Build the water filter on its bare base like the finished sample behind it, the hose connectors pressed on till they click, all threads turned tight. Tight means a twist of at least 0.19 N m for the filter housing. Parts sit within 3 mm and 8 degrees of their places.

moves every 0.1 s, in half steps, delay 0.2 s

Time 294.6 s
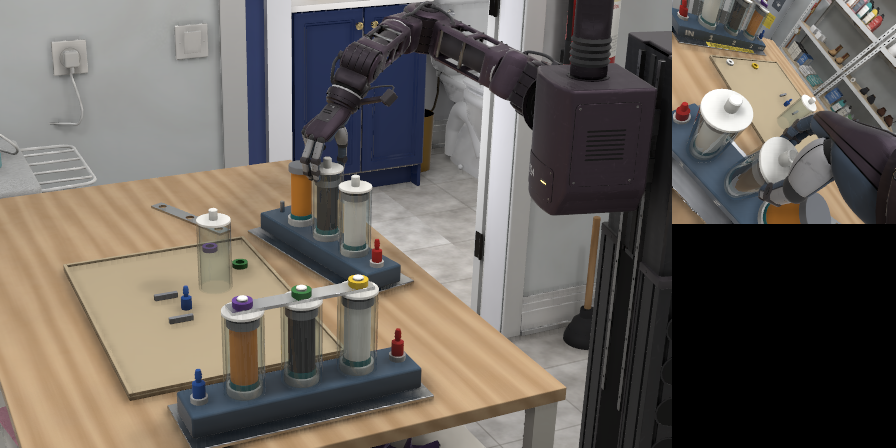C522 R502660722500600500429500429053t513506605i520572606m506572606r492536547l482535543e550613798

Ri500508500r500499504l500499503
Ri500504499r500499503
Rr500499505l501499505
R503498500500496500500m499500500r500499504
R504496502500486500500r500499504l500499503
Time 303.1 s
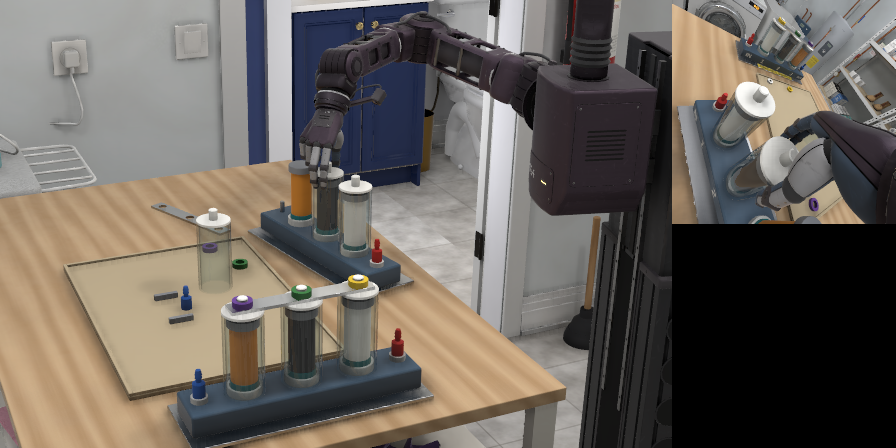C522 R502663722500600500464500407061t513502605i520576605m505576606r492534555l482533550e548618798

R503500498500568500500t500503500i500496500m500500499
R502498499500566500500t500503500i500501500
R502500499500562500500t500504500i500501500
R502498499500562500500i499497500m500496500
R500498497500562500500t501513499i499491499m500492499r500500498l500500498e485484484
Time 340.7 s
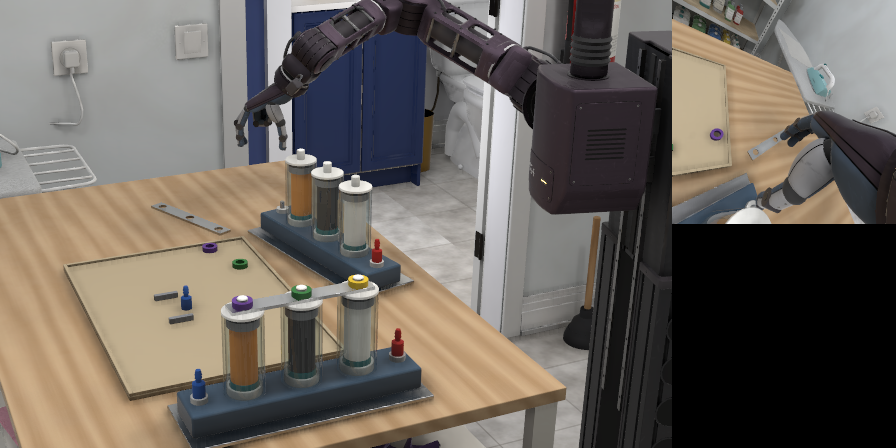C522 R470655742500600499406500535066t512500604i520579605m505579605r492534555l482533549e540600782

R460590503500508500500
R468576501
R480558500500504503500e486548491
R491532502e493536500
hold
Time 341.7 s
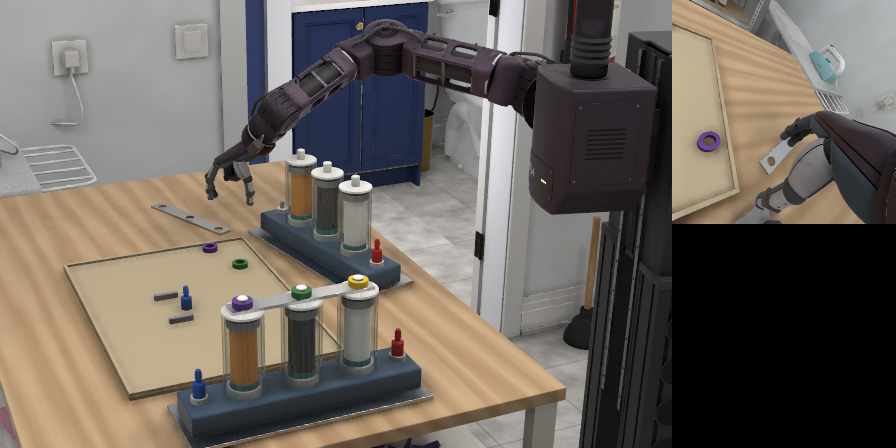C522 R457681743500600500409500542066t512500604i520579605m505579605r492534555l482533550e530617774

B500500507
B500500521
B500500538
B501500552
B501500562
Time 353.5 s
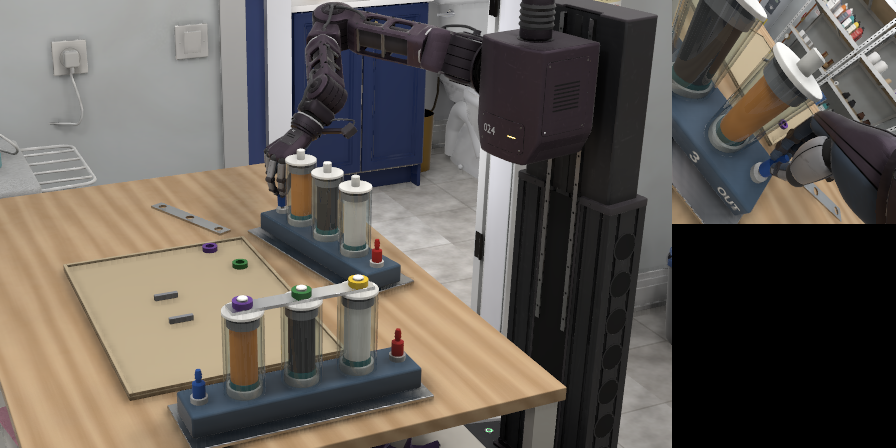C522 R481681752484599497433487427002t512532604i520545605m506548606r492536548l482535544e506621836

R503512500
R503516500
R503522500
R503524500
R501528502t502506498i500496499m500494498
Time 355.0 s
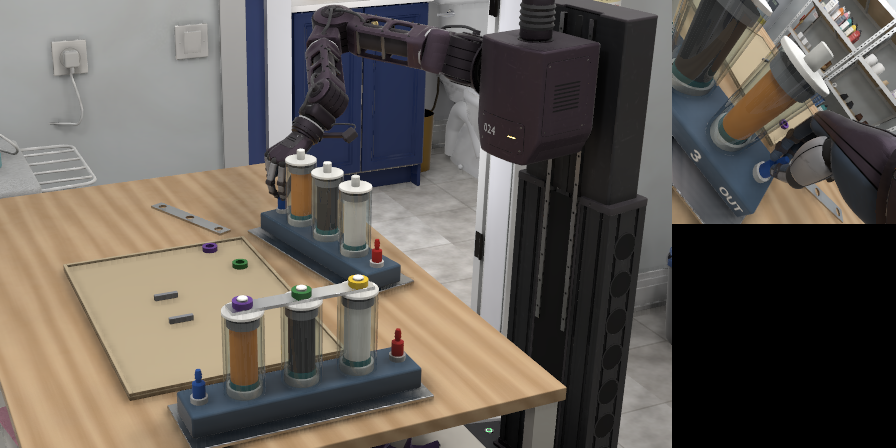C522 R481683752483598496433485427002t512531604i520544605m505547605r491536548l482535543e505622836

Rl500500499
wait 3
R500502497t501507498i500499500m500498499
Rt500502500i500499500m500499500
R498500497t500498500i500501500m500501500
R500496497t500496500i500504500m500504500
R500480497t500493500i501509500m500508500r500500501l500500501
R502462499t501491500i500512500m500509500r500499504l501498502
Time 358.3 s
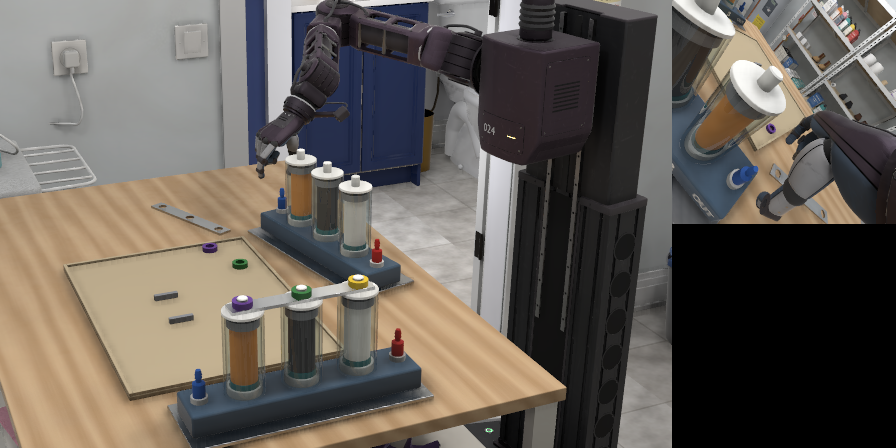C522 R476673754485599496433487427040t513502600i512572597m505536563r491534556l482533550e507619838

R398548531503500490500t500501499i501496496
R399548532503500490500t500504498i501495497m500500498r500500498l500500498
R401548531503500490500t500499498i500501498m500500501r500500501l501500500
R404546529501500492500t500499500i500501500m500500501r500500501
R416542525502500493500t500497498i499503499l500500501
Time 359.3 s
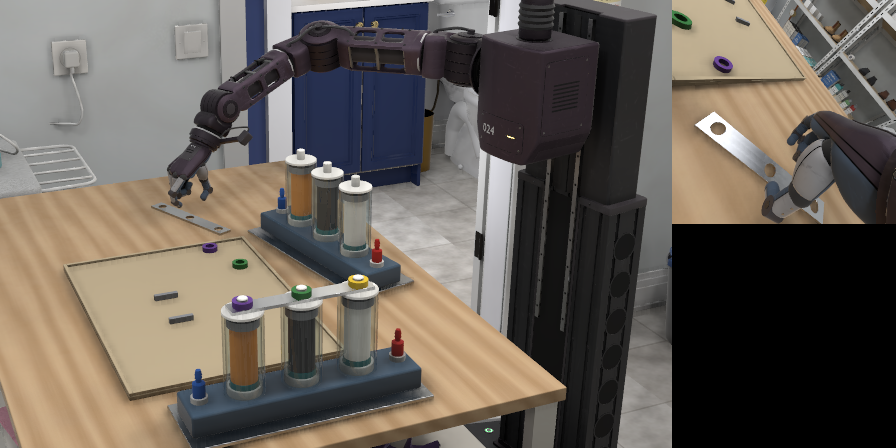C522 R434695767500600500432500426031t513509594i513569593m505537562r492534555l482533549e499629823

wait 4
R503498500
hold
hold
R504512499t500505498i500496498
R506526498
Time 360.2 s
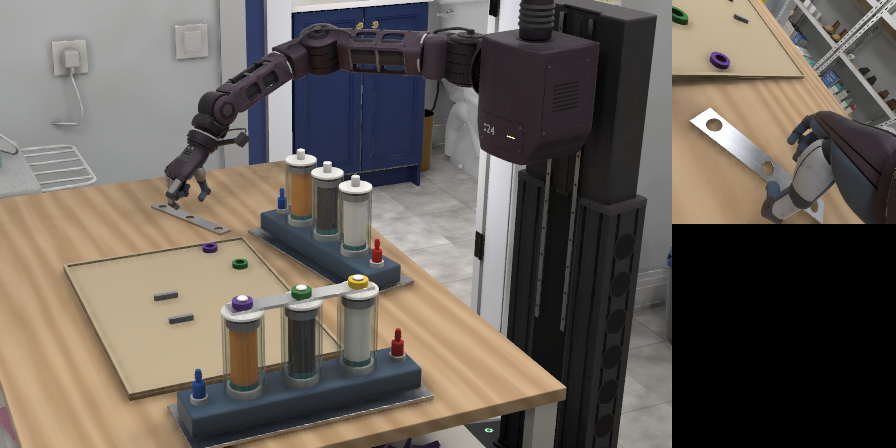C522 R434695767500600500432500426033t513508593i513571593m505536563r492534556l482533550e499629822

R506534498503500500500i500496498
R504532499t500503499i500499499
R504526499t500503499i500497499m500500499r500500499l501500499
R504516499t500501500i500500501m500500499l501500500
Rt500502500i500497500l500500499
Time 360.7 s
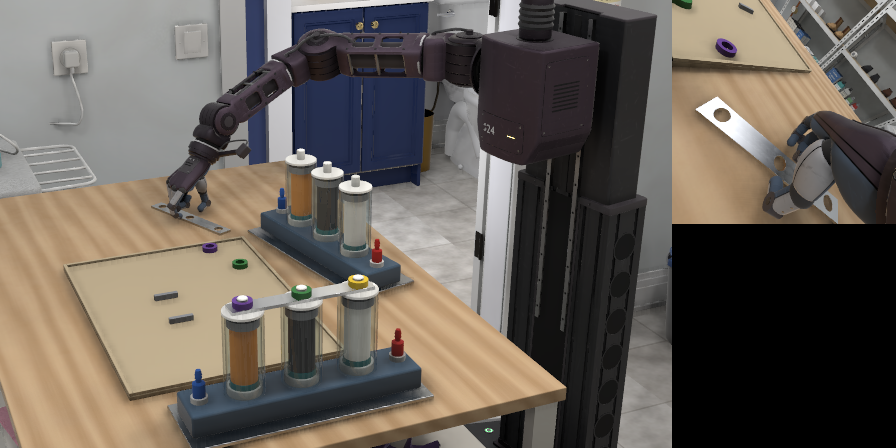C522 R434702767500600501432501426026t513513591i513567591m505536563r492534556l482533550e499632821

R502500499t500499500i500500501m500500501l500500501
Rt500501500i500497500m501500500l500500499
Rt501499500i500501500m500500501r500500501l500500501
Ri500501500
Rt501504500i501495500
Ri500495500
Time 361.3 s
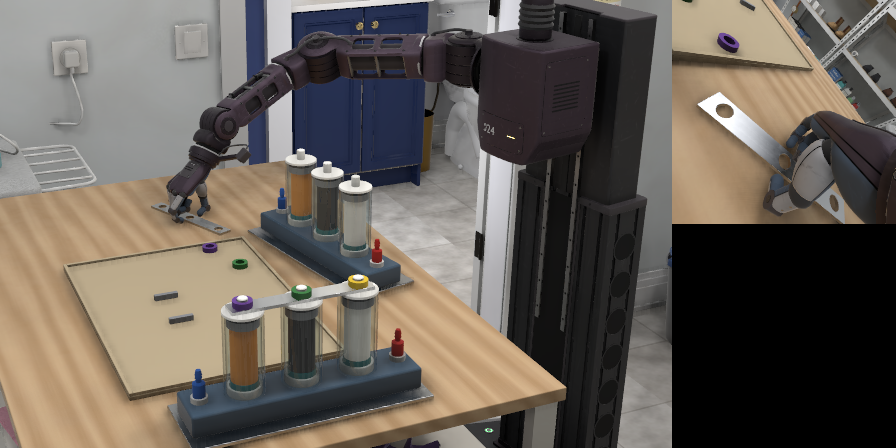C522 R434703767500600501432501426023t513514591i513564591m505536562r492533555l482533550e499633820

Ri500495500
Rt500502500i500495500l501500499
Ri501495500
Rt500502500i500495500
Rt500503500i500499500
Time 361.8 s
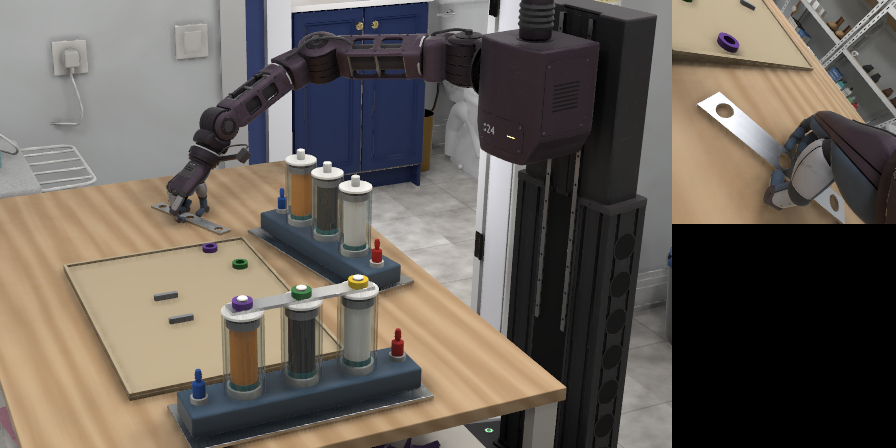C522 R434703767500600501432501426016t514519591i514558592m505536563r492534556l482533550e499633820

Rt500501499i500498499m500500499r500500499
Rt500504499i501495498m500500498r500500498l500500499
Rt500506498i501492497m500500497r500500497l500500498
Rt501505499i501494498m500500497
Rt501507498i502492497m500500497r500500497l501500498
Rt501508497i502491496m500500497l501500498
Rr500500498
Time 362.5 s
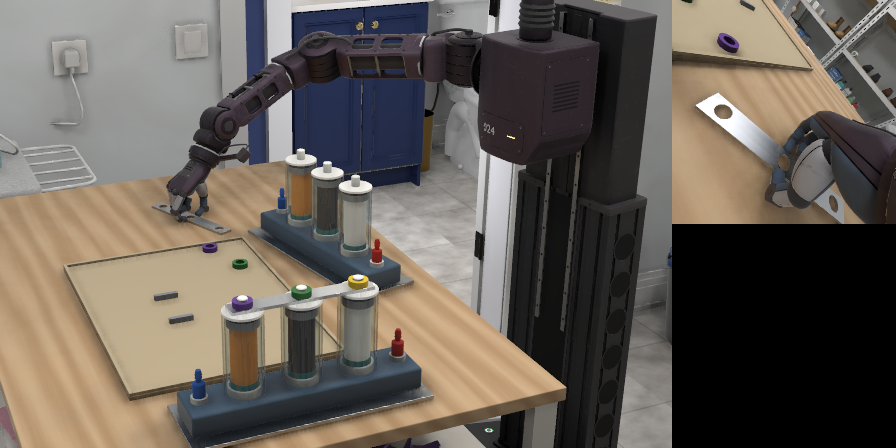C522 R434703767500600501432501426014t514520591i514556592m505537560r492533553l482533548e499633820

Rm500500497r500500498l500500498
hold
Rm500500498r500500498l500500498
R504496499m500500498r500501498l500501498
R504488499
R506476498498502501500
R509460496t500507497m500501499r500501499l500501499
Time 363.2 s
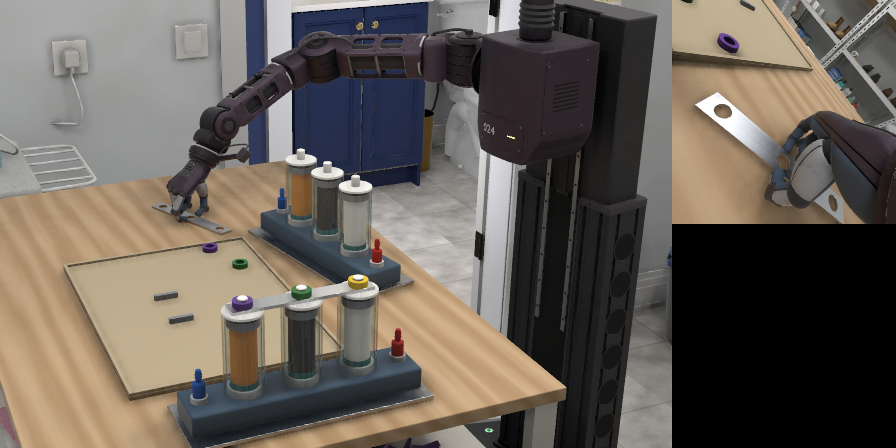C522 R434703767500600501432501426013t514520591i515556592m505537555r492533549l482533544e499633820

R520446487498502501500
R534436479497502502500
R546430471495504504500
R555422467494504502500m500500499r499501499l500501500e514452529
R560418463494504502500
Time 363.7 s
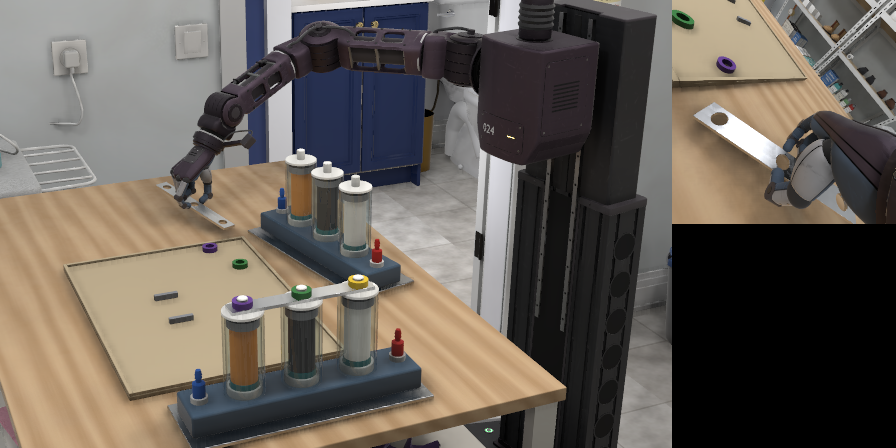C522 R437694765499600499431499427014t514520591i515556592m505538553r492535548l482534543e500627824

R563418461494506502500
R563418461495506504500
R563418461495506504500
R563418461494504505500
R565422460494504505500
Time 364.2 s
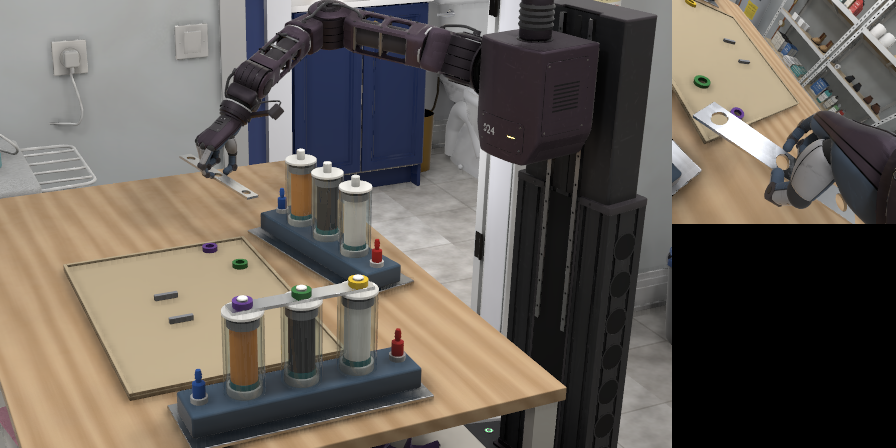C522 R451675756496600495428494431014t514520591i515556592m505538552r491536547l482535543e503618831

R569432456492506503500e505470496
R580448450492506503500
R587462446494506505500
R590470443492506506500
R590474443492508506500
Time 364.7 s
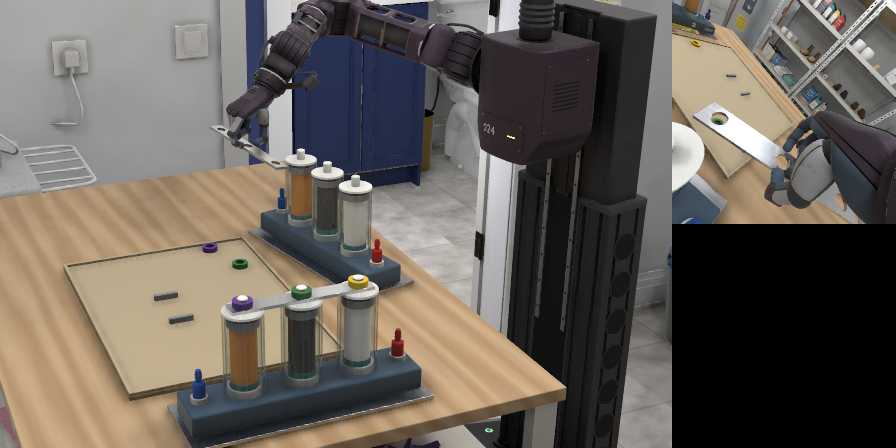C522 R467657746492599489426487435014t514520591i515556592m505538552r491536547l482535543e505611831

R591478442492508506500e489470448
R590484443492508506500e488468437
R588490444492506506500e489470428
R580496450494506505500e492470426
R568500457494504505500e500464430
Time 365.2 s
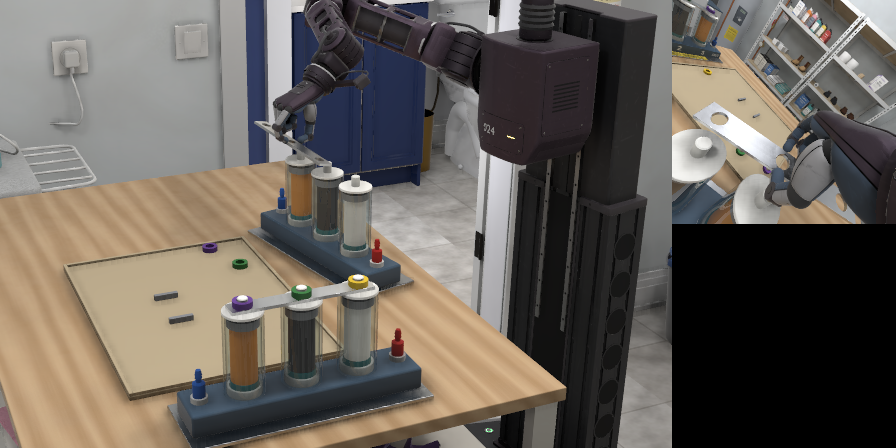C522 R488651732485598484423478440014t514520591i515556592m505538552r491536547l482535543e502605820

R551504467495504504500e506466441
R534512479e505478456
R520514490e503490473
R509510496
R503504498500500500500
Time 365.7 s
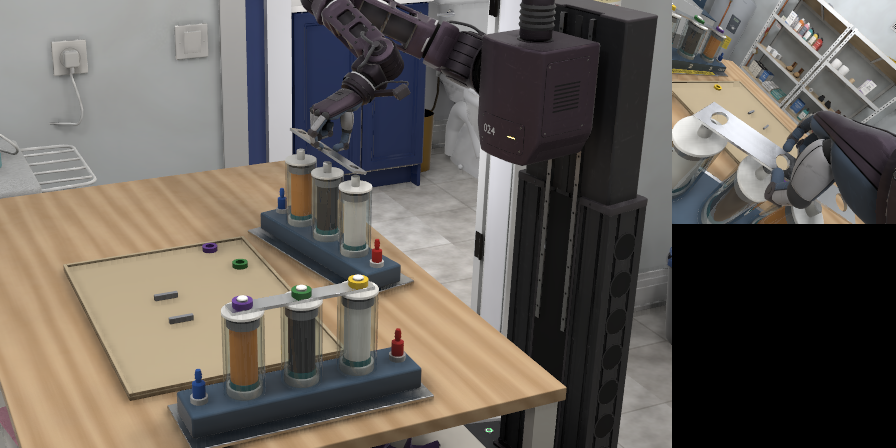C522 R502652723481596480421473444014t514520591i515556592m505538552r491536547l482535543e502597804

hold
hold
R503498500495498496500
R503498500492498493500
R504498502491496492500
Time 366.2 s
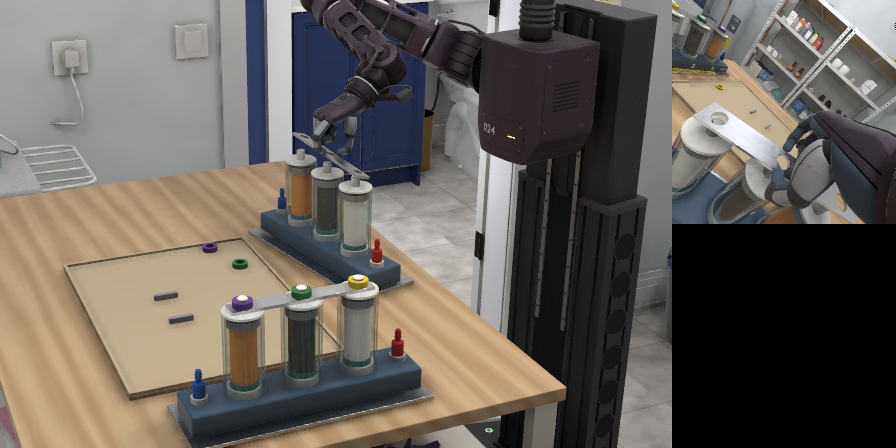C522 R503654722481596480421473445014t514520591i515556592m505538552r491536547l482535543e502597803

R503496500491496492500
hold
hold
hold
hold
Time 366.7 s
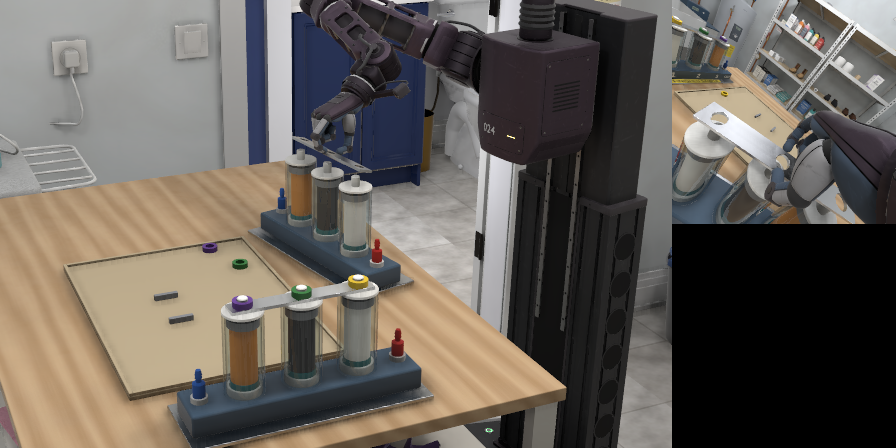C522 R503653722487596473421474444014t514520591i515556592m505538552r491536547l482535543e501599807

R503500500
R503502500
R503506500
R502510499
R503512498
R503512498
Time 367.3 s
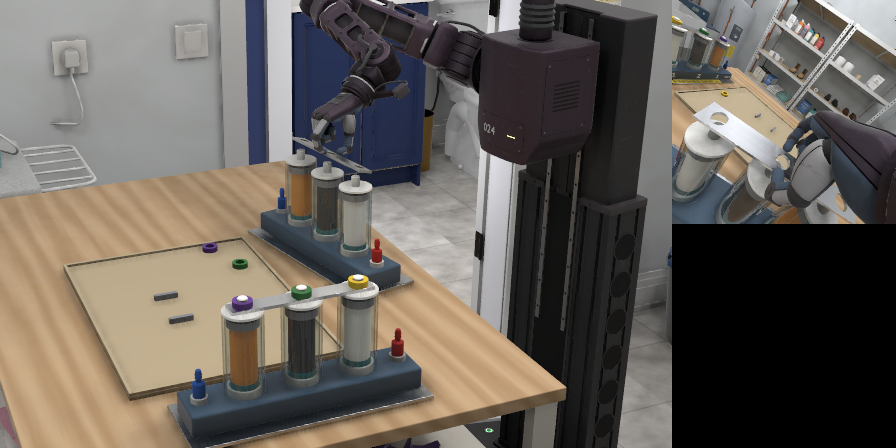C522 R503654722487595473421474444014t514520591i515556592m505538552r491536547l482535543e501600807

R503512500
R503510500
R499504498
R499500496
R496500495
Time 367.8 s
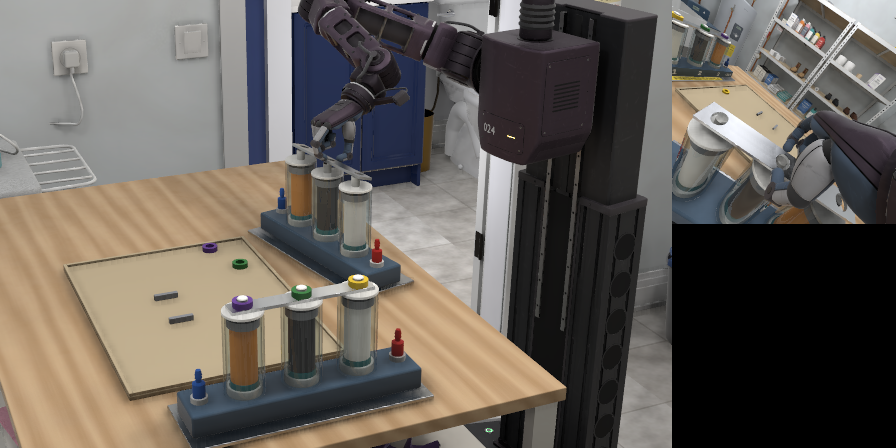C522 R504657722487596473421474444014t514520591i515556592m505538552r491536547l482535543e500602807

R496500495i501492497r500501500
R496500495499500498500
R498500494502500496500
R499500496507500490500
R500502497512500483500e508482497
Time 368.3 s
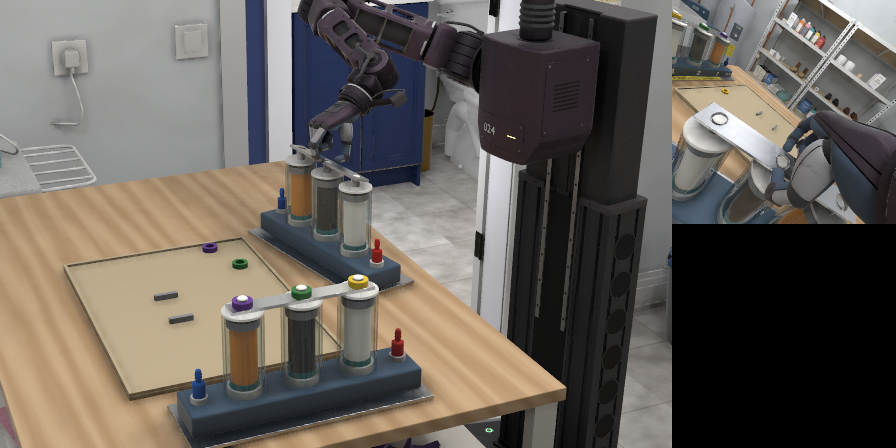C522 R502657721488596473421474444014t514520591i515556592m505538552r491536547l482535543e500602806

R500506497514500479500
R500508497516500478500
R500508497514500479500
R502510499512500483500
R503510500
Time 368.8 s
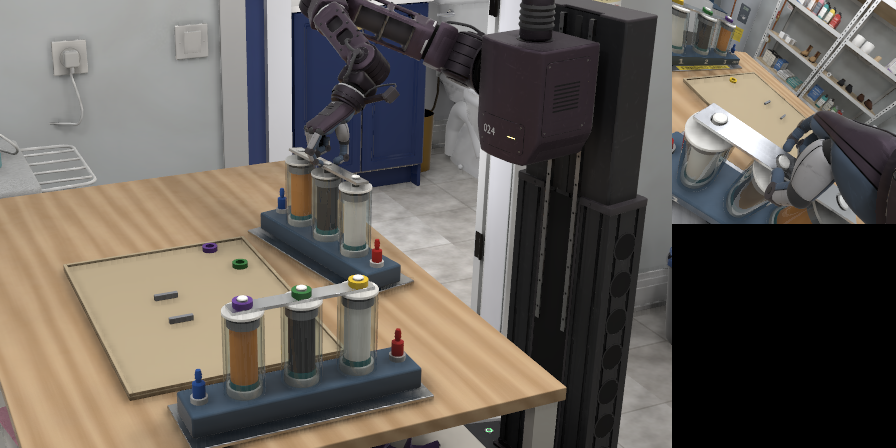C522 R502659721501598482419490443014t514521591i515556592m505538552r491536547l482535543e501600805

R503510500
hold
hold
hold
hold
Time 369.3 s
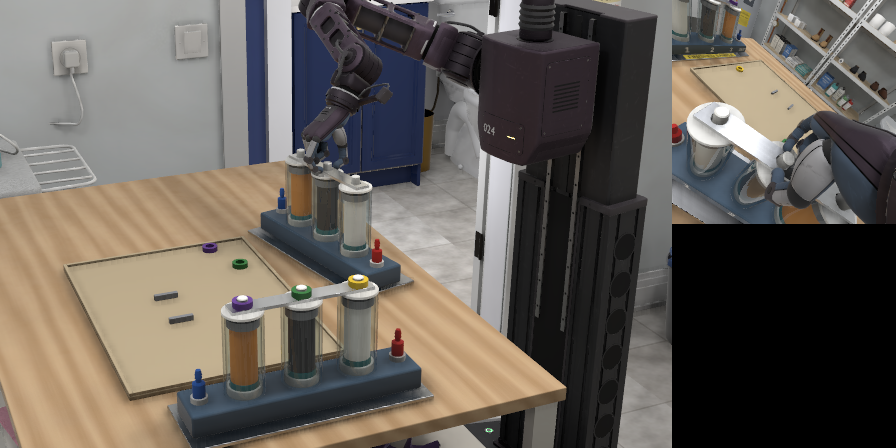C522 R502661721508599487418499442014t514521591i515556592m505538552r491536547l482535543e501600804

hold
R502500499
hold
R503502498
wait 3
R502500499t500504498i500494498
Rt500501500i500499500
R502498499t500498500i500502500
R502494499t500496500i500504500
R495476496500494500500t499492500i499510500m500500502r500499501l500499501
R481462492501484502500t498488502i498514501m500500505r500500503l500500502
R457466482505466504500i498511501m500498506r500499504l500499503
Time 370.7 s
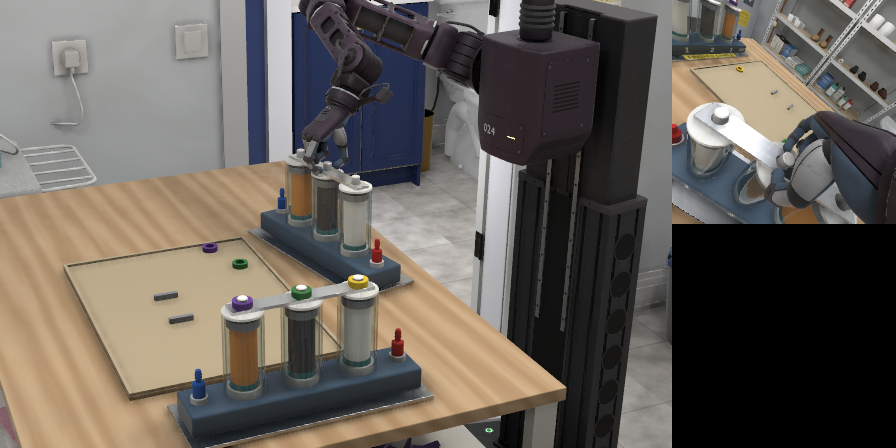C522 R502661721508599487418499442016t514519591i515558592m505538552r491536547l482535543e501600804

R435488473506452505500m500499506l501498505e497508502
R419520468505440506500t500498500m500500505r500497504l501499503e487528490
R415548466506436508500r500499504l500500502e481548477
R419572468504440509500m500500502r500499503l500500501
R425586469503442510500l500500501
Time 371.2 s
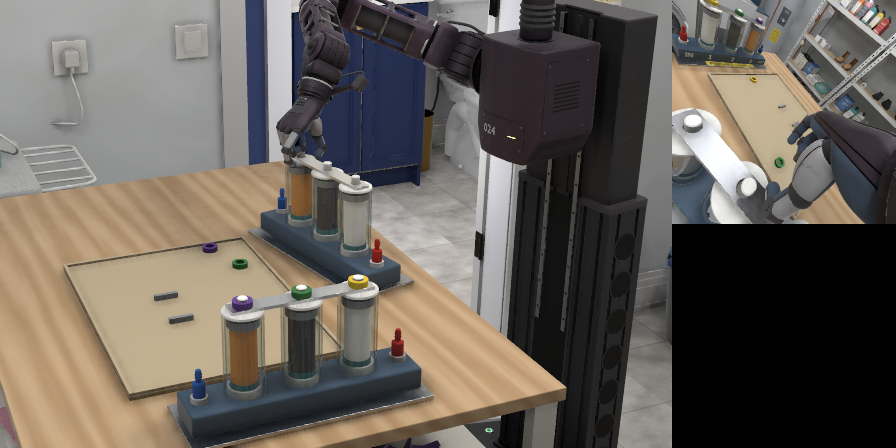C522 R491657717509599493439500421034t512507593i513571593m505536560r491535552l482533548e501601805

R429594471502446509500m500500501r500500501
R433594473502446509500l500500501
R438594477502450509500
R447592479500458507500
R468580487499472506500
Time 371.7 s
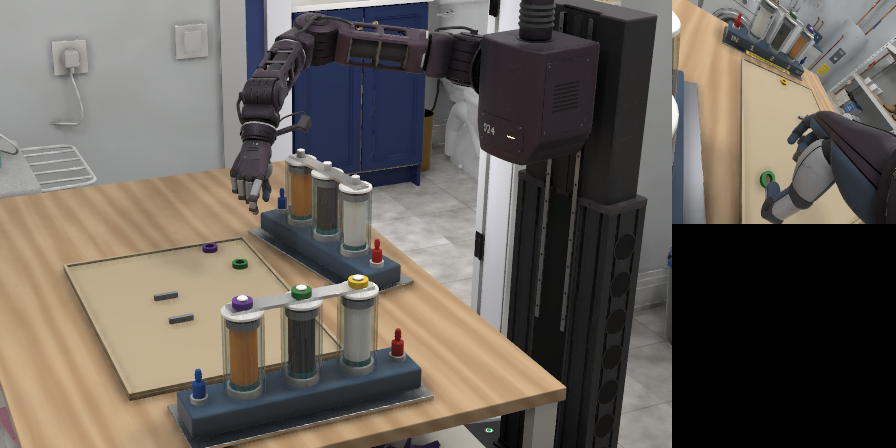C522 R471676710504600500482500402034t513507592i513572593m505537562r491534555l482534549e496621794

R487562492
R499534498l501499500
hold
hold
Rl500500501
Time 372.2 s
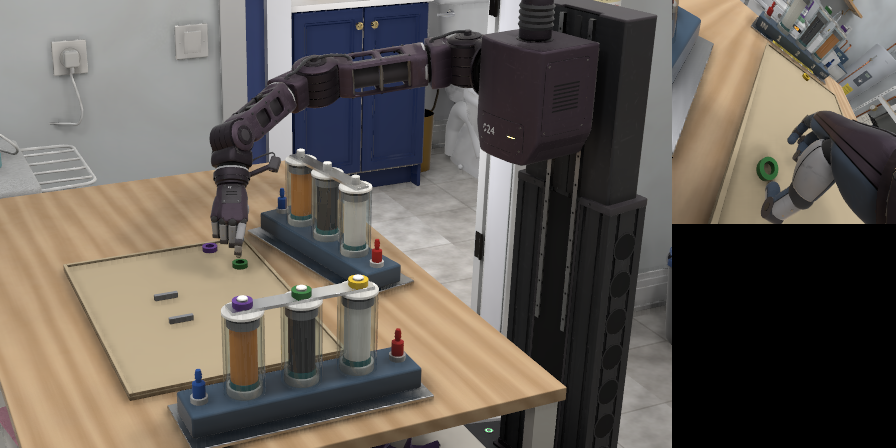C522 R463693707501600500503500400034t513507592i513572593m505537562r491534555l482533549e497637784

hold
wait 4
R500510500t500506498i500495498
R500524500
R500534500e503516488
R502534499t500503499i500497499
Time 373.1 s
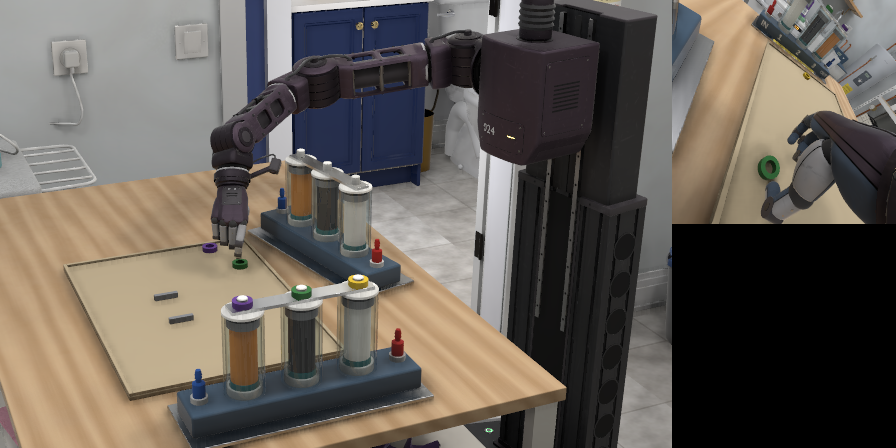C522 R463694707500600500503500400033t513508592i513571593m505537562r491534555l482533550e497637784

R502526499t500503499i500497499l500500499
R503516500t500501500i500499500l501500500
R503506500t500502500i500497500m500500499l500500499
R503502500t500499500i500500501m500500501l501500500
Rt500501500i500497500m500500499
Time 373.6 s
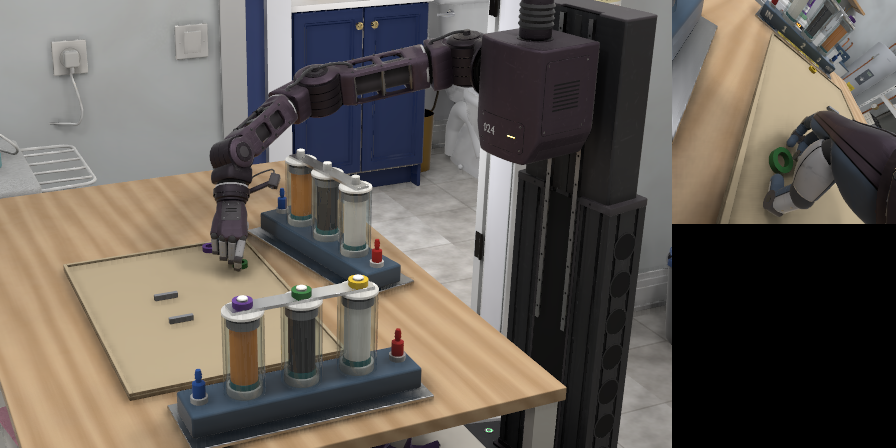C522 R463701707501600500503500400024t513515590i513565591m505537562r491534555l482533550e498640782

Rt501499500i500501500m500500501
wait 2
Rt500504500i500496500
R502498499501498502500
Rt500504500
Rt500503500i500496500
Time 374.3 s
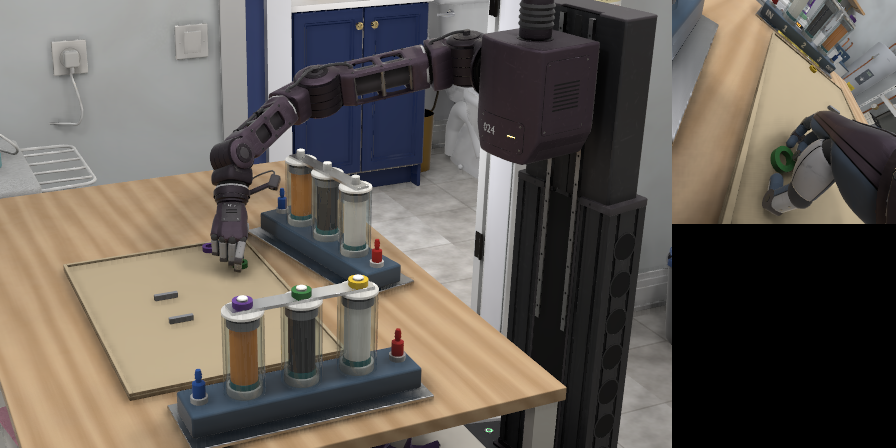C522 R463702707500600500503500400021t514516590i514563591m505537563r491534555l483533550e498641782

Ri500496500
Rt501502500i501496500
Rt501503500i501496500
Rt501503500i501496500
R503500500t500501500i500499500m500500499
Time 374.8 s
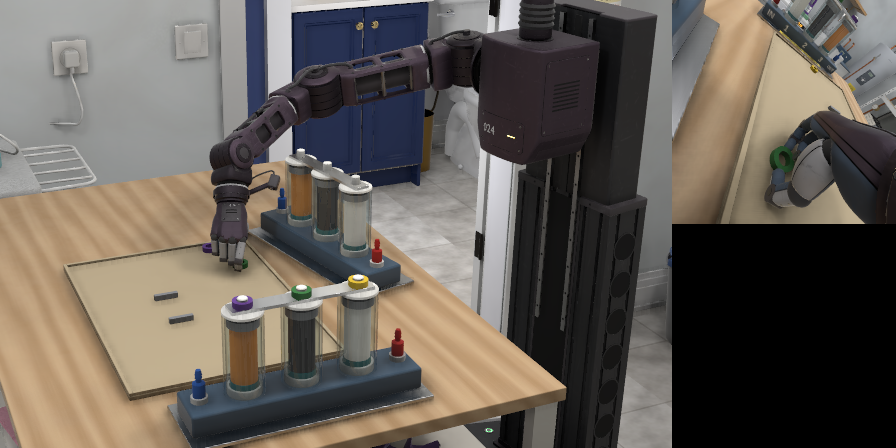C522 R463702707500600500503500400014t514520590i514557591m505537563r491534555l483533550e498641782

R503502500t500503498i500496498m500500497r500500498l500500499
Rt500505498i501494497l500500498
R503502500m500500497r500500497
R503502500t500506498i501493498m500500497l501500498
Rr500500498l501500498
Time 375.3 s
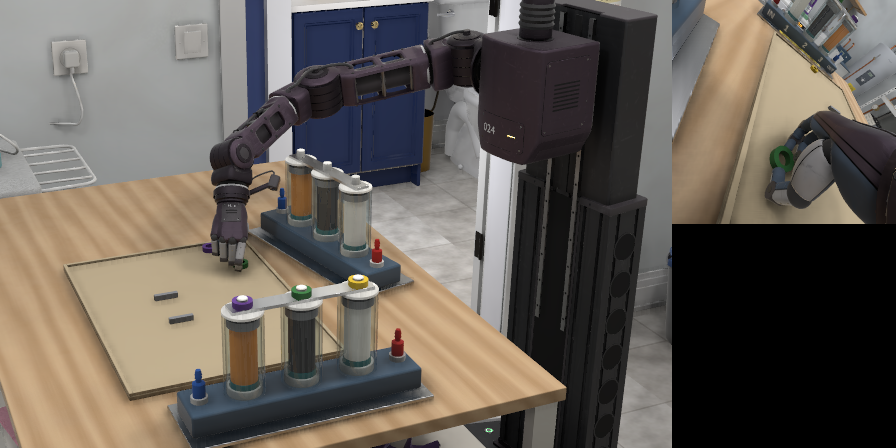C522 R463702707500600500503500400012t514521590i515556591m505537560r492534554l482533549e498641782

Rm500500497r500500498
Rr500500498l500500498
hold
Rm500500498r500500498l500500498
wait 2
R503482500m500501498r500501498l500501499
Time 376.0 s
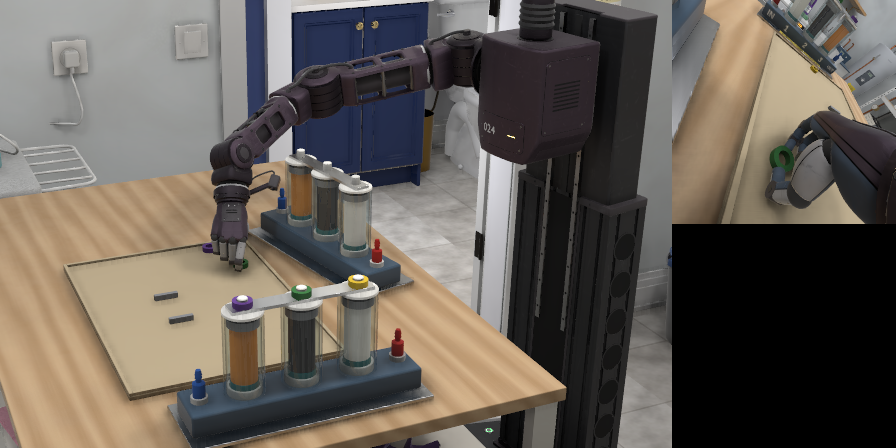C522 R463702708500600500503500400012t514522590i514556591m505537555r492533550l482533545e498641782

R504458499
R504426499
R511408502497502500500
R527400510496506501500
R549404519493510500500
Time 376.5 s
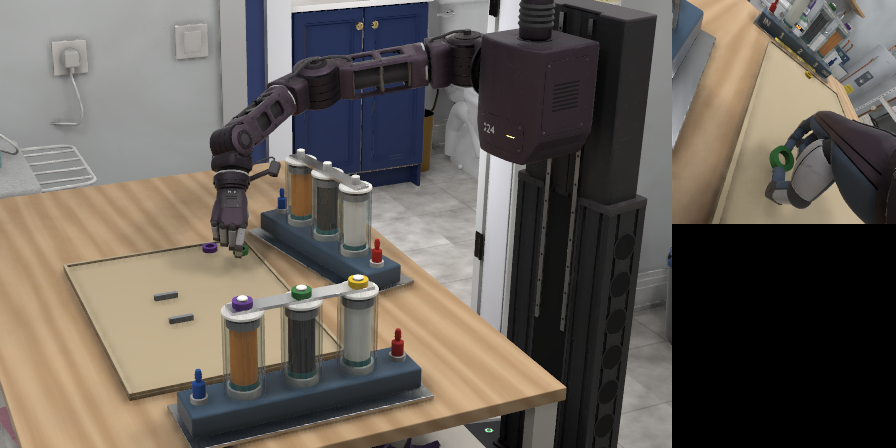C522 R463693708500600500503500400012t514522590i514556592m505538553r492534548l482534544e497637784

R563410525490512500500e496428578
R571414529489512498500
R574418530489512498500
R576420528489514498500
R579422529487514500500
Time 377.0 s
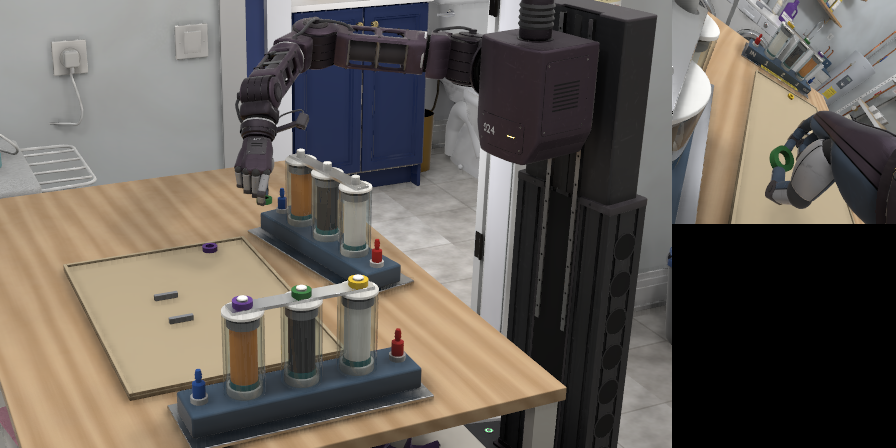C522 R476670713499600493495493400012t514522590i514556592m505538553r492534548l482534544e496621799

R580426530488514501500
R584440532488516501500
R584460532488516501500e519474553
R568494524490512500500t499505498i501492496r500501499l500501499e512494536
R546516515493508500500e506504521
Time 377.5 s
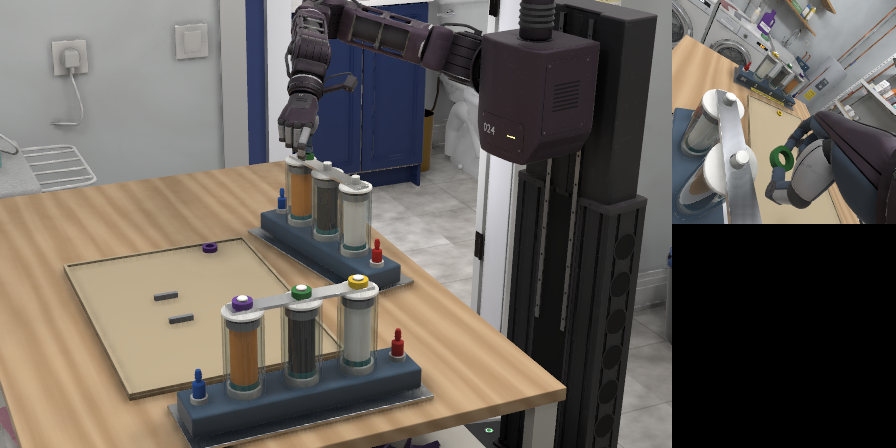C522 R494654720496598483482482403012t514522590i514556592m505538553r492534548l482534544e499610815

R522522506e500510510
hold
R503502498
hold
hold
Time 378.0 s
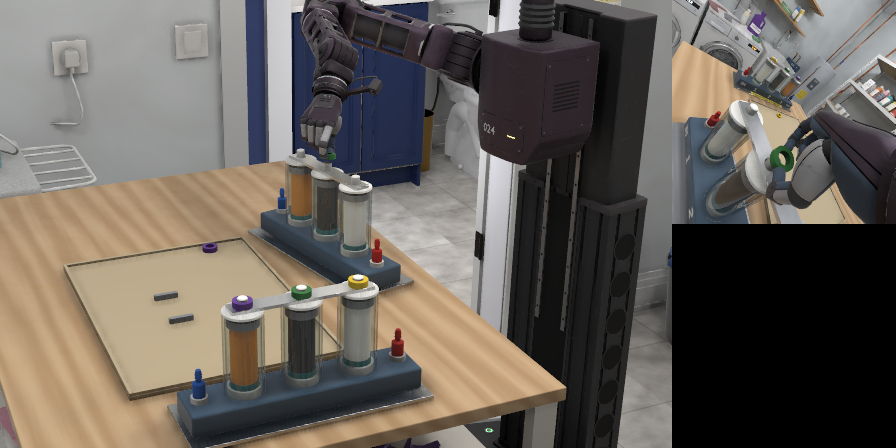C522 R502655723495598479478478405012t514522590i514556591m505538553r492535547l482535543e501610820

R502502499
R503506500
R504508499
R503508498
R502508496
R501504492502500499500
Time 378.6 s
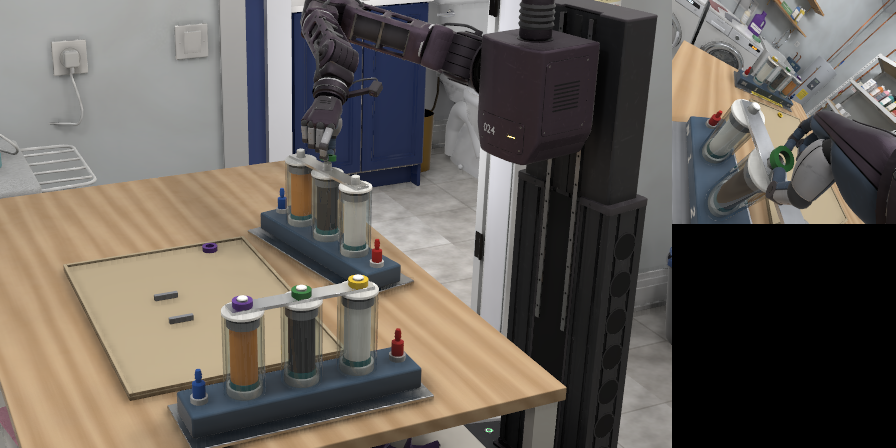C522 R502656723495598479478478405012t514522590i514556591m505538553r492535547l482535543e501610820

R501502492506500498500
R501502492515500496500
R502506496522500496500
R502508496524500495500
R503510498521500494500
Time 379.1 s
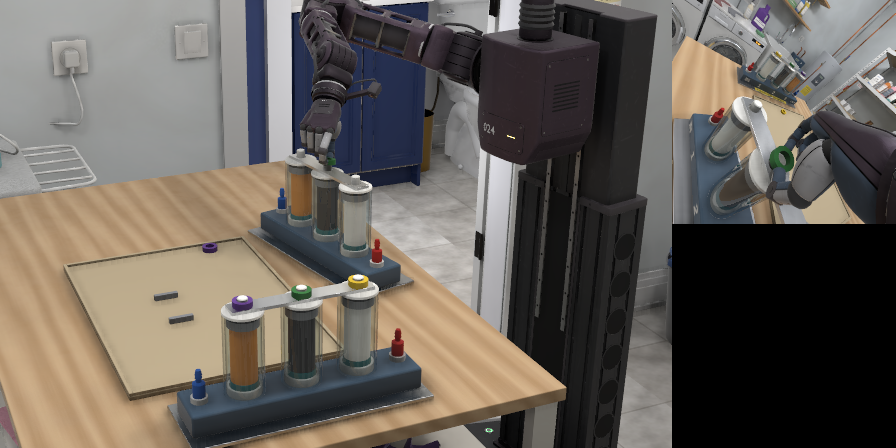C522 R502658722497599485477484404012t514522590i514556591m505538553r492535547l482535543e500609817

R502510499518500497500
R503508500513500498500
hold
hold
hold
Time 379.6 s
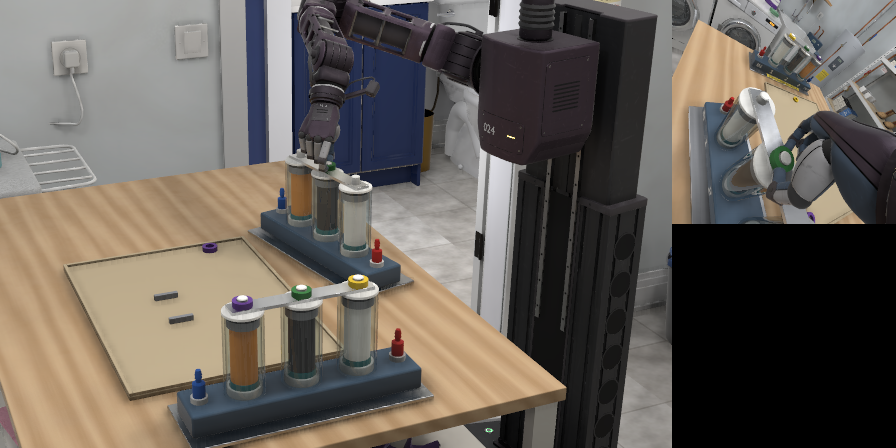C522 R502660722500600500477500403012t513522590i514556591m505538553r492535547l482535543e500606811

hold
R503500498
R503502498
hold
hold
Rt500504499i501494498r500501500
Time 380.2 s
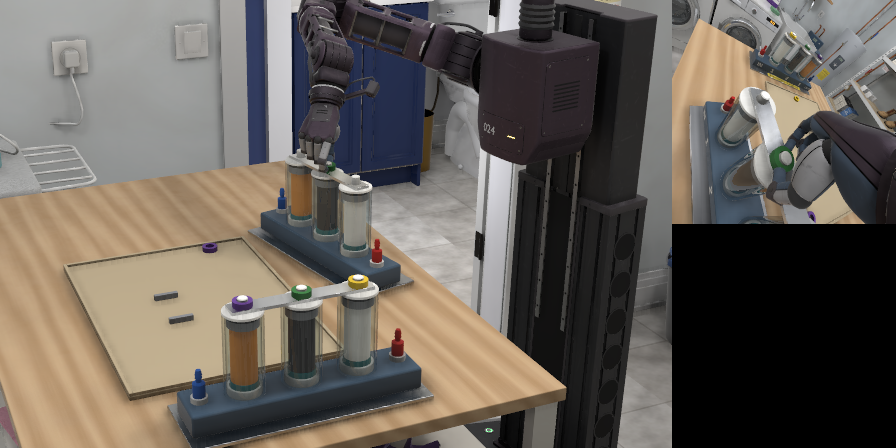C522 R502660722500600500477500403012t513522590i514556591m505538553r492535547l482535543e500606811

R503498500t500501500i500498500
Rt500499500i500501500r500499500
R500494500t500496500i500503500r500499500
R492482499500504500500t499494501i499505500
R477470499500510500500t498485502i498515501m500499504r500500503l500499503
R448476501500520500500t499489501i498512501m500499506r500499503
R421492504500530500500t500493501m500499506r500499506l500498505e501496502
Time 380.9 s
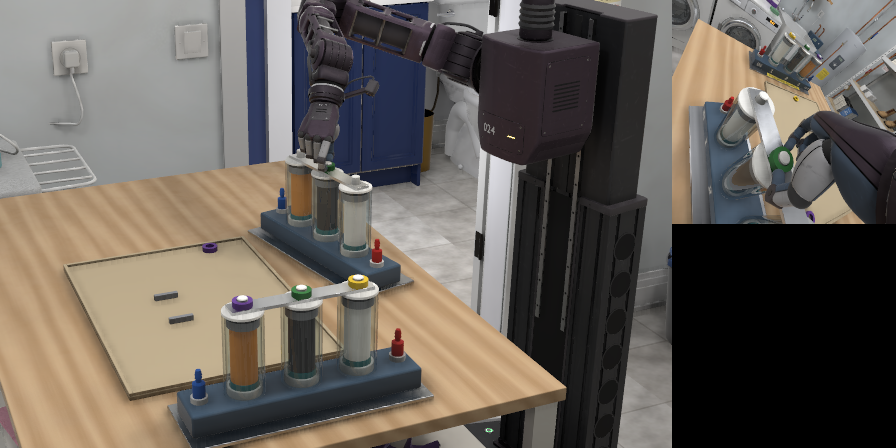C522 R501659722500600500476500403017t513518591i514559592m505538553r492535547l482535543e500605811

R401510504500538500500m500500505l500500503
R396522505501540502500m500500504
R401538504501538502500r500500503l501500503
R406554505501536502500
R418570504500532503500
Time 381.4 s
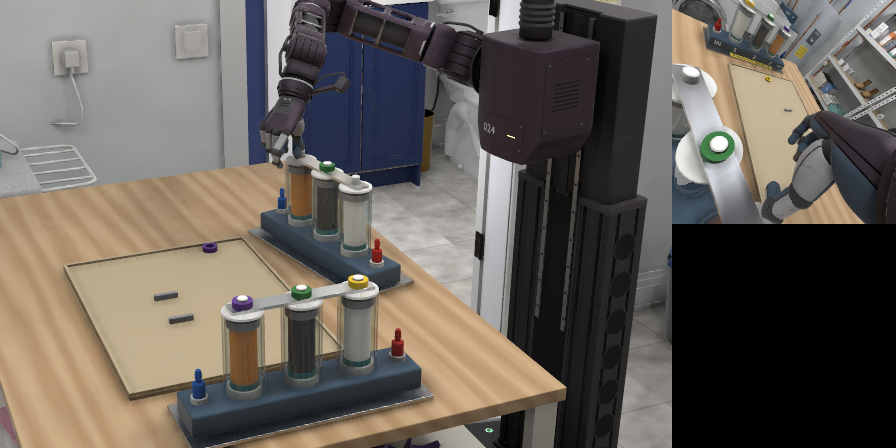C522 R482658723501600500454500411033t513508593i512571593m505537561r492534553l482534548e500605810

R428580504500528503500
R432586503498526501500e489540468
R432588503500526500500
R437584502501526502500
R442578503500524503500
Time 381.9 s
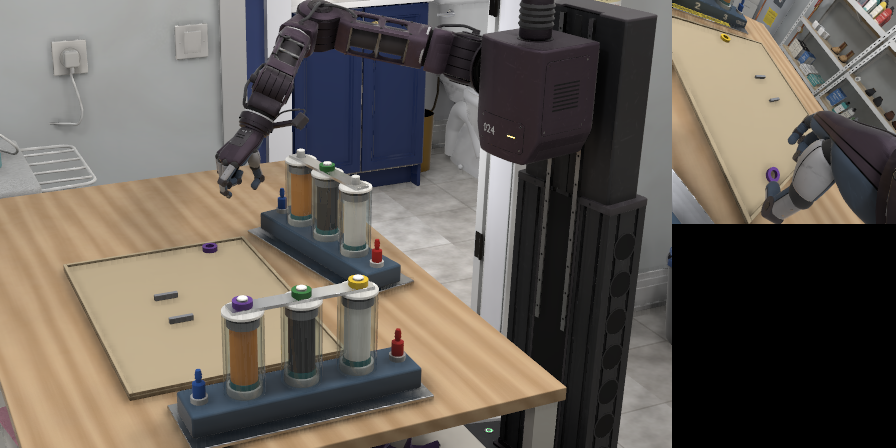C522 R462675724501600500432500427033t513508593i512571593m505537562r492534555l482533550e497614804

R457564502500518503500
R471550501498512501500
R487526500
R497510500
hold
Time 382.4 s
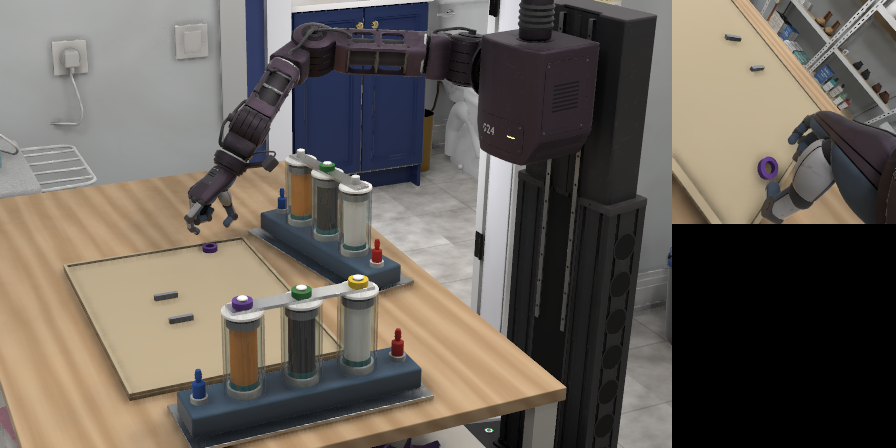C522 R449692725500600500421500439033t513508593i512571593m505537562r492534555l482533550e495624796

hold
R503512500t501505498i501495499
R503526500
R501534502
R501532502t500503499i500499499
